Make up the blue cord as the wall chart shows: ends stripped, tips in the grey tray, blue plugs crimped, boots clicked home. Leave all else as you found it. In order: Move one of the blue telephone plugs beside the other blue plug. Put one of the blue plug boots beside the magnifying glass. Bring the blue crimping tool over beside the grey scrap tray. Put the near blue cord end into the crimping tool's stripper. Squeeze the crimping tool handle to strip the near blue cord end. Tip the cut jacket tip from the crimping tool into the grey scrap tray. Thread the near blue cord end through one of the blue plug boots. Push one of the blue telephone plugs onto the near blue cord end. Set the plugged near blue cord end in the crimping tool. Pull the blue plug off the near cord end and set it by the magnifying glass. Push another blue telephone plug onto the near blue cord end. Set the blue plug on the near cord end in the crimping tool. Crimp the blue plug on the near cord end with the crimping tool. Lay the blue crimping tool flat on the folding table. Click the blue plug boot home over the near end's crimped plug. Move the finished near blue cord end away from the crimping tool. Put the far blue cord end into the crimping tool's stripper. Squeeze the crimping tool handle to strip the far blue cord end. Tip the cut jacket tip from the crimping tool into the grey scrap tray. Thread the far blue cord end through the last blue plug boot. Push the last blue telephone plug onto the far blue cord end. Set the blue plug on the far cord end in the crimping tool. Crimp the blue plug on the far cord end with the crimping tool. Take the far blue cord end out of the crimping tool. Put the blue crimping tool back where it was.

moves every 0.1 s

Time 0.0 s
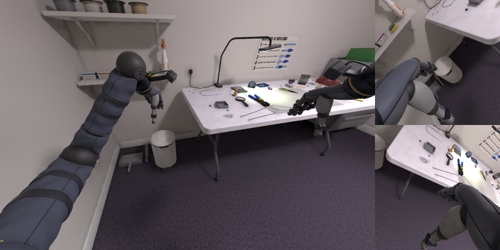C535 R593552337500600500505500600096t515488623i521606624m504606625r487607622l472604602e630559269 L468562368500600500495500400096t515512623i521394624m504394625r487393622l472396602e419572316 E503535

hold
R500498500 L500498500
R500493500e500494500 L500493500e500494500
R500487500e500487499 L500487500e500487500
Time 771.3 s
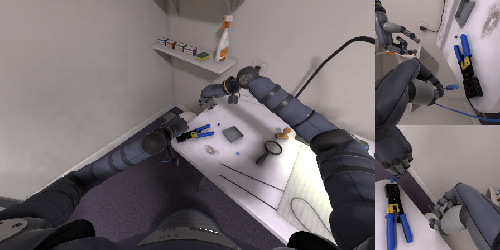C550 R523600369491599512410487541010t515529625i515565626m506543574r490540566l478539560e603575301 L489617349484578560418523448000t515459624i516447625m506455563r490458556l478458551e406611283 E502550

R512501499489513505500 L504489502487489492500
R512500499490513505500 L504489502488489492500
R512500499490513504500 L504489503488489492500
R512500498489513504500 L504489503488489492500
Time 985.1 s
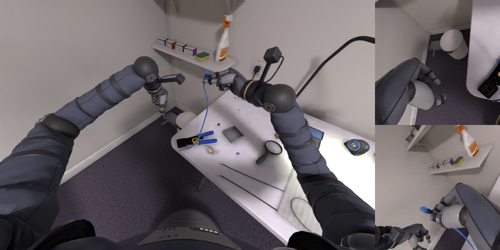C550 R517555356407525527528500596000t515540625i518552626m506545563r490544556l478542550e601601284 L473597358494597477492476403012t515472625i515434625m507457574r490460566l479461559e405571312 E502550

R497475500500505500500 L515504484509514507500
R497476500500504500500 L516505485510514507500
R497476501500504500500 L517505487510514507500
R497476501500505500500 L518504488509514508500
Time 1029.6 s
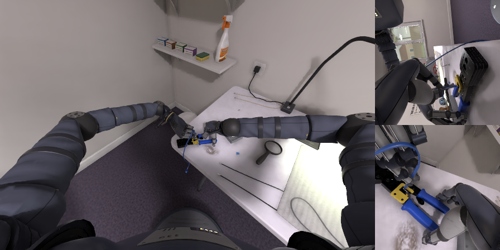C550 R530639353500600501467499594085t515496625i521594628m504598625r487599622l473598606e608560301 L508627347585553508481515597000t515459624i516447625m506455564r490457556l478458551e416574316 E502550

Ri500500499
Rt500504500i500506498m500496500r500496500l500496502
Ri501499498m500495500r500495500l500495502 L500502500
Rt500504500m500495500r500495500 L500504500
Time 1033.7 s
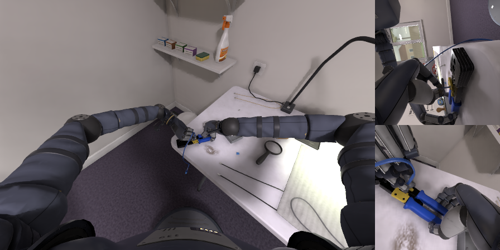C550 R530639354500600501467499594042t514523623i521581625m504581625r487582622l473584609e607560301 L508632347585553508481515597000t514459624i516447625m506455564r490457556l478458551e417576315 E502550

R500499500t503519495i500482497m500489499r500496500l500496500
Rt503510498i500487498m500492499r500491500l500491500
R499499501t501505499i500494500m500497500r500496500l500497500
R499499503t499502500i500502501m500502500r500503500l500505500
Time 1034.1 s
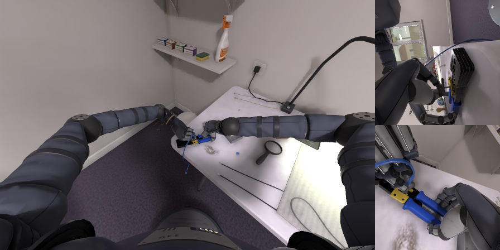C550 R529639354500600501467499594044t515519624i521579625m504579625r487578622l472579610e607560301 L508632347585553508481515597000t514459624i516447625m506455564r490457556l478458551e417576316 E502550

R499499504t499504499i500502500l500504500
Rl500499500
R500500501t501502500l500498500
Rt502511499i500494500m500497500r500498500l500498500
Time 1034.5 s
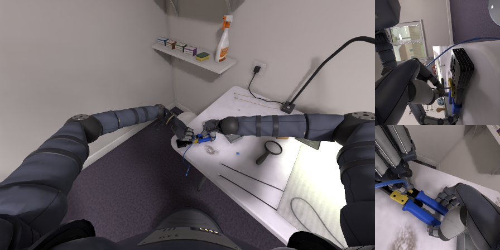C550 R529639355500600501467499594051t514516624i521583625m504583625r487582622l472580610e607560302 L508632347585553508481515597000t513459624i516447625m506455564r490457556l478458551e417576316 E502550

Rt503521496i500489499m500494499
Rt503532492i499484498m500491499r500496499
Rt504537487i499479496m500488498r500494499
R499500502i499478496 L499500501
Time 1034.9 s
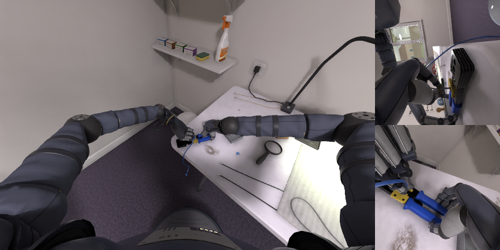C550 R529639355500600501466499594040t514524624i521580625m504580625r487579621l472579610e607560302 L508632347585553508481515597000t513459624i516447625m506455564r490457556l478458551e417576316 E502550

Rt505536486i499476495m500486497r501495500l500497500
Rt505536486m500486497r501495500l500496500 L500500501
hold
Rr500495499
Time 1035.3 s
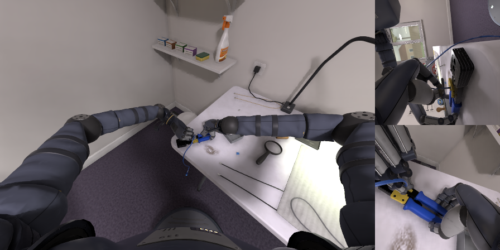C550 R529639355500600501466499594038t514524624i521578625m504578625r488578622l472576610e606560302 L508632348585553508481515597000t514459624i516447625m506455564r490457556l478458551e417576316 E502550

hold
hold
hold
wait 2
Rt506537485 Lt503485495i503514495
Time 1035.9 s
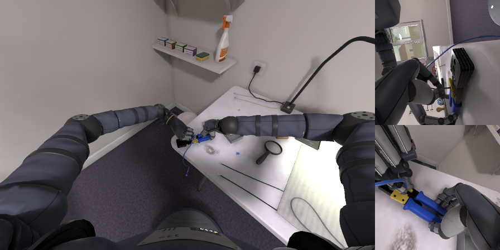C550 R529639355500600501466499594038t514524624i521578625m504578625r487577621l472575610e606560302 L508632348585553508481515597000t514459624i516447625m506455564r490457556l478458551e417576316 E502550

Lt503484494i503515494m500499499
hold
hold
R499500500500500498500
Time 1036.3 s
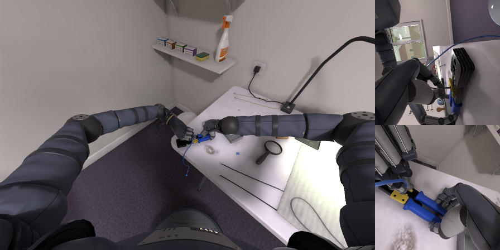C550 R529639355501600501466499594038t514524624i521578625m504578625r487577621l472575610e606560302 L508632348585553508481515597000t514458624i519447626m506455563r490457556l478458551e417576316 E502550

R499501500502500495500 L500500500
R499501500502500493500 L500499500
R499501500502501493500 L500498500
R499502500502501494500 L500498500
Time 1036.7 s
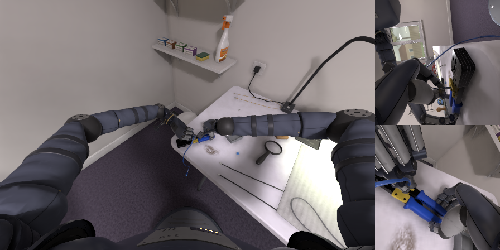C550 R529639355510599504466499594038t514524624i521578625m504578625r487575621l472575610e604560304 L508632348584553508481515597000t515459624i519447626m506455563r490457556l478458551e417576316 E502550

R499502500503500494500 L500497500
R499503500502500493500 L500496500
R499503500502501493500 L500495500
hold
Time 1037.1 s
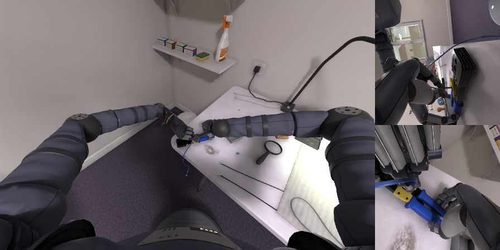C550 R529639355518598508466499594038t513524624i521578625m504578625r488574621l472575610e600560306 L508631348584553508481515597000t516459624i519447626m506455563r490457556l478458551e417576316 E502550

R501503499500500498500
hold
R501503500
hold
R501503500500501498500e495499503 L500498500
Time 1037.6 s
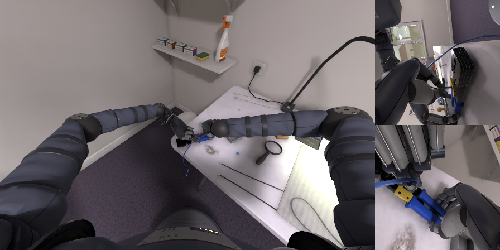C550 R529639355519598508466499594038t514524624i521578625m504578625r488574621l472575610e600560307 L508631348584553508481515597000t516459624i519447626m506455563r490457556l478458551e417576316 E502550

R500504499501501496500e492498505 L500497500
R500505499501500496500 L500496500
R501505499500500497500m501487496r500496500 L500496500
R501505500 L500496500
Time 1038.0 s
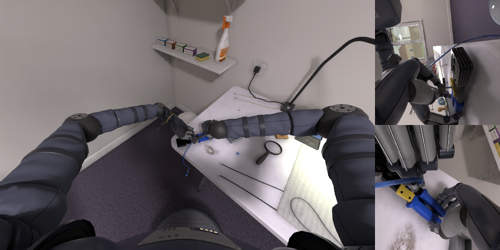C550 R529639355523597510466499594038t513525624i520578625m504578625r488573621l472575610e598560308 L508630348584553508481515597000t516459624i519447626m506455563r490457556l478458551e417575316 E502550

R501506500 L500496500
R501507499 L500496500
L500496500i501515494
L498500500
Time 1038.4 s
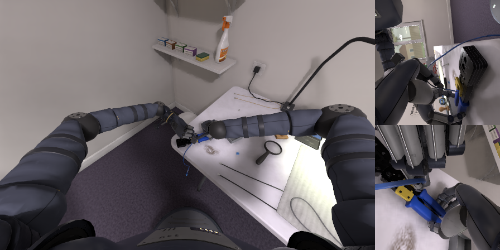C550 R529639356524597510466499594038t514524624i521578625m504578625r487573621l472575610e597560309 L508628348585552509481515597000t513458624i520448626m506455563r490457556l478458551e416575316 E502550

Li499515493
Li497513494
hold
hold
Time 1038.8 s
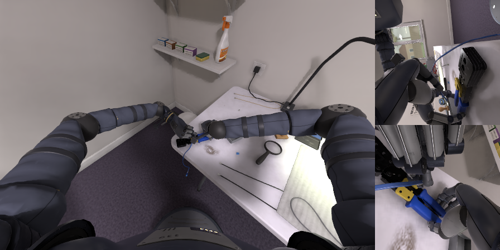C550 R529639356524597510466499594038t514524624i521578625m504578625r487573621l472575610e597560309 L508628348585553508481515597000t506454622i518454623m506455563r490457556l478458551e416575316 E502550

Rr501495499
L501501501
hold
hold
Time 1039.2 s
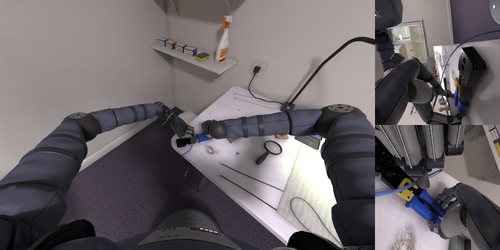C550 R529639356524597510466499594038t514524624i521577625m504578625r487573621l472575610e597560309 L508629348585553508481515597000t509447619i519462619m506454562r490457556l478458551e416575316 E502550

Li500499500
hold
Li500499501
hold
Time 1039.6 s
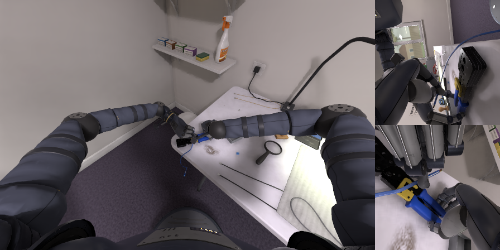C550 R529639356524597510466499594038t514524624i521578625m504578625r487573621l472575610e597560309 L508629348585553508481515597000t509447619i519463619m506454562r490457556l478458551e416575316 E502550

hold
hold
R502505500498501504500
R503503500496501509500
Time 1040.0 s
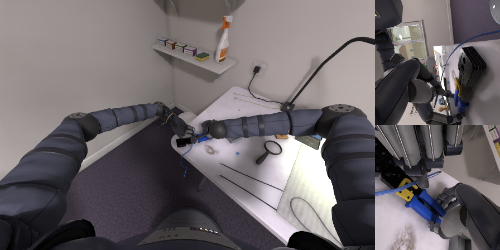C550 R529639356522597509466499594038t514524624i521577625m504578625r487573621l472575610e598560308 L508629348585553508481515597000t509447619i519462620m506454562r490457556l478458551e417575316 E502550

R503502500495500511500
R503501500495500512500
R503500500495500512500
R502499500496500511500
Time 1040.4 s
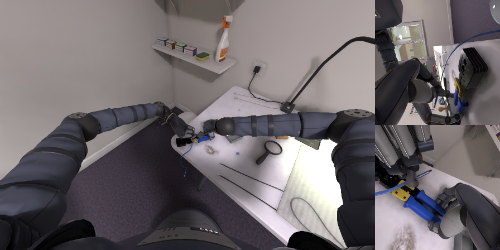C550 R529639355506600503466500594038t516524624i520578625m504577624r488573621l472575610e605560304 L508629348585553508481515597000t509447619i519462620m506454562r490457556l478458551e416575316 E502550

R501499500498501507500
Rt502537485m500489497r500496500
R500500500499500501500
hold
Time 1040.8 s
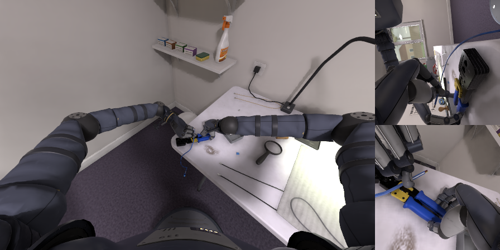C550 R529639356501600501466499594038t516524624i520577625m504577624r487573620l472575610e606561302 L508629348585553508481515597000t509447619i519462620m506454562r490457556l478458551e416575316 E502550

hold
R501500498t501529490i501484497m500492498r500497500
R501500496t500510498i500495500m500497500r500499500
R501501495t500499500i500501500m500501500r500501500l500501500 L500500500
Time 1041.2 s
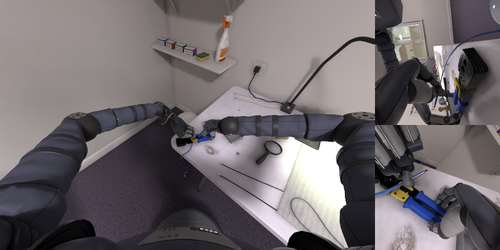C550 R529639355501600501466499594039t516524624i521578625m504577625r487573620l472575610e607561302 L508629348585553508481515597000t509447619i519462620m506454562r490457556l478458551e416575316 E502550

R502501495t500498500i499502500m500502500r500502500l500503500
R502501495t499498500i500502500m500503500r500504500l500504500
R502501496t498500500i500502500m500503500r500504500l500505500
Rt498488499i501510500m500511500r501511501l500511500
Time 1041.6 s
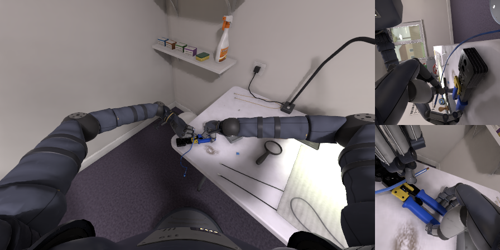C550 R530639353500600501466499594052t517516625i520584625m504583625r487578620l472580610e608561301 L508629348585553508481515597000t509447619i519462620m506454562r490457556l478458551e416575316 E502550

Rt497483499i501514500m501515500r501513501l501510499
Rt497484498i501513499m501514499r501514500l501506499
R500501500t498493500i500502500m500502500r500510500l500503499
R500499500t500501500i500494500m500495500r500501500
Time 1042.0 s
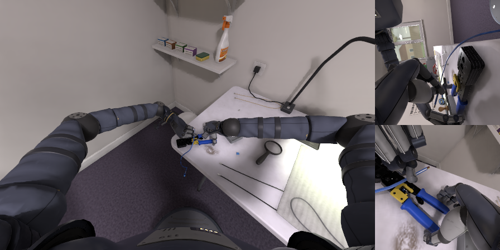C550 R530639353500600500466500594084t514499624i521598625m504598625r488595621l473590609e608561301 L508629348585553508481515597000t509447619i519462620m506454562r490457556l478458551e416575316 E502550

R500494500t501504501i500493501m500493501r500496500
R500487500i500496500e502490500
R503482500l500501500e505486498
R507479500t500501500e508486495
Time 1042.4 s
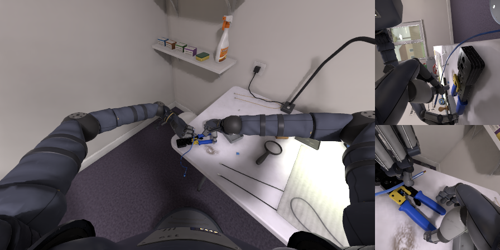C550 R531634353500600501466500594073t515502624i521590626m504591626r488591621l472592608e609557300 L508629348585553508481515597000t509447619i519462620m506454562r490457556l478458551e416575316 E502550

R511478500e511485492
R513480500e511486491
R509488500
hold
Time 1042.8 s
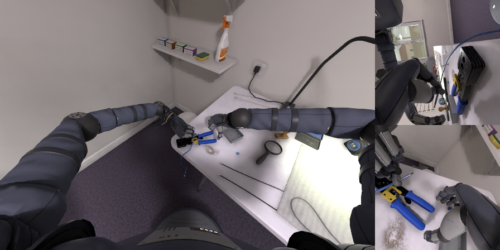C550 R535626353500600501466499594072t515503624i521590626m504591626r488591621l472591609e613552297 L508628348585553508481515597000t509447619i519462620m506454562r490457556l478458551e416574316 E502550

hold
hold
hold
hold
Rt500498500i499502500m500494499r499499500
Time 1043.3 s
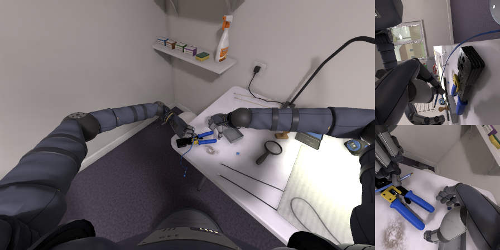C550 R535626353500600500466500594072t515503624i521590626m504591626r488591621l472591609e613552297 L508628348585553508481515597000t509447619i519462620m506454562r490457556l478458551e416574316 E502550

Rt500494500i498507500m500477491r499484497l501494502
Rt500489500i496512499m501458469r501457479l504468499
Rt500488499i495512498m502463456r502455459l507449477
Rt500491498m502481466r502472452l505460456
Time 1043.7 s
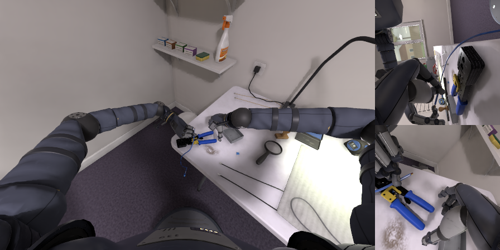C550 R535626353500600500466500594068t515492624i517603624m505548594r489548598l477554605e613552297 L508628348585553508481515597000t509447619i519462620m506454562r490457556l478458551e416574316 E502550

Rm501495484l502484457
Rm500498493l499500478
Rm500500495r500500497l500502493
R501499500499501501500t500510501i500496501l501501496
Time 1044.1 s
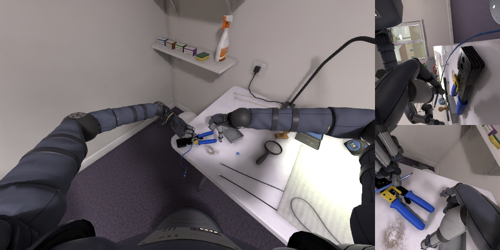C550 R535626353500600500466500594071t515487623i515606624m506543575r490540567l478539563e613552297 L508628348585553508481515597000t509447619i519462620m506454562r490457556l478458551e416574316 E502550

R504496499495504505500t500518502i500488502l501500497
R507492499491508509500t500516501i500487501 L501499500
R509490499489510511500t500513500i500487500 L501497500
R509490498488510511500t500512500i500489500 L501496500499500500500
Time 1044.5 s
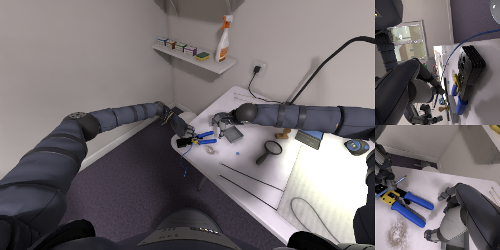C550 R537624352488599490476507597045t515506624i515590625m506544574r490540567l479539560e616551294 L508628348585553508481515597000t509447619i519462620m506454562r490457556l478458551e416574316 E502550

R508490497488510511500t500512500i500488500 L501495500
R508490498488510511500t500512500i500488500 L502494500499500500500
R508490497488510511500t500509500i500488500 L502493500498500500500
R508491497488510511500t500508500i500488500 L502493500
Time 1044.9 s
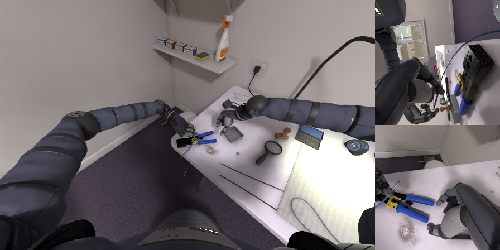C550 R540619350469592475488522597023t515521624i515575625m506544574r490540567l479539560e620550290 L509625348585553507481517597000t509447619i519462620m506454562r490457556l478458551e417573316 E502550

R508492496488510511500t500501500i500496500r500500499 L502492500499500500500
R507491496488510511500t501515496i502484496m500500498r500500497l500500498 L502491500498500500500
R507491496488510511500t500503500i500497500m500500501r501500500l500500499 L502490500498500500500
R506491495488510511500t501511497i501488497m500500499r500500499 L503490500498500500500
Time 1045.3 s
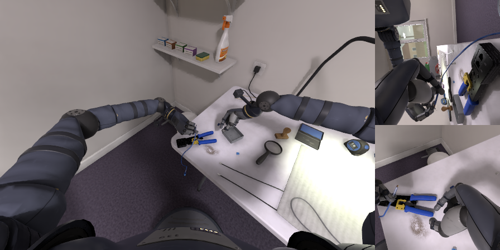C550 R542615348450580466498538592006t515531623i516562624m506544573r490540565l479539559e623551286 L510622348584553506481520596000t509447619i519462620m506454562r490457556l478458551e417572317 E502550

R506492494488510511500t500496502i499505502m500500501r500500501l500500501e507499491 L503490500498500500500
R504492494489510511500 L503490500497500500500
R504491494489510511500 L503489500497500500500
R503492493488510511500 L503489500498500501500
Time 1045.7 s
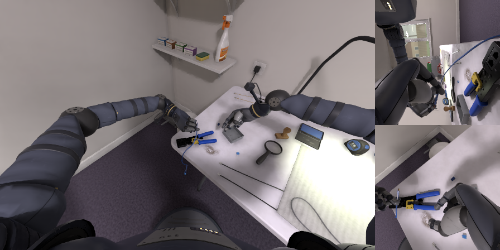C550 R544610346433564462504554584011t515528625i515566626m506544574r490540566l478539559e626551281 L511617348584554504481523595000t509447619i519462620m506454562r490457556l478458551e417570317 E502550

R501492493488510511500 L503489500498500501500
R499493492488510511500 L503489500497500500500
R497494492488510511500 L503489500
R495495492488510511500 L503489500498500500500
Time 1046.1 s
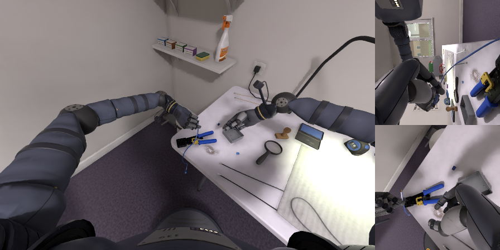C550 R543606342418544464506569572012t515527625i515566626m506544574r490540566l478539559e628553277 L513612348584554502481526595000t509447619i519462620m506454562r490457556l478458551e418568318 E502550

R493496492488510511500 L503490500498500500500
R492499493488510511500 L503490500498500500500
R490500494489509511500 L503491500498500500500
R489501495489510511500 L502491500498501500500
